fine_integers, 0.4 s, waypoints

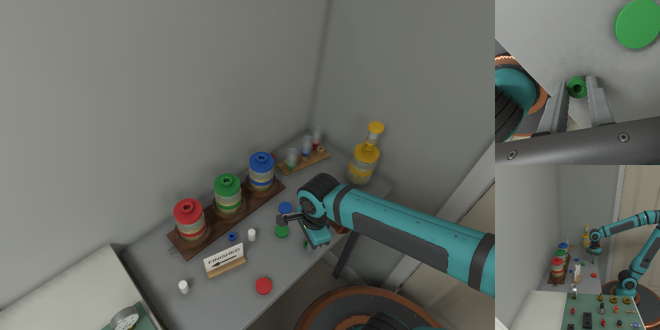R 361 -35 805, 0 0 -100, 87 -50 0, 22. Camera 194 389 1595, 46 -50 -73, -75 -67 -2
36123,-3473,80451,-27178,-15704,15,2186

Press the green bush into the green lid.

36207,-3437,81062,-27176,-15700,9,0
